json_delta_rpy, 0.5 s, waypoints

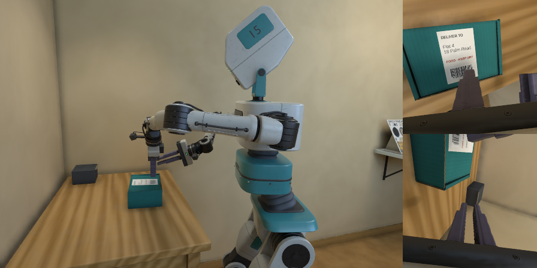R 508 -242 134, 94 2 -33, 33 8 94, 14. L 510 -105 111, 8 -34 -94, 22 -91 35, 0. Base. Camera 289 947 468, 0 -99 -16, -100 -1 2

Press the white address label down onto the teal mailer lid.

{"right": {"position": {"x": -1.1, "y": 0.4, "z": -0.2}, "grip": 0.42}, "left": {"position": {"x": -19.4, "y": 63.8, "z": 35.6}, "rotation": {"roll": 0.0, "pitch": -0.2, "yaw": -0.5}, "grip": 0.31}, "base": {"forward": 0.1, "left": 0.0, "turn_left": 0.0}}
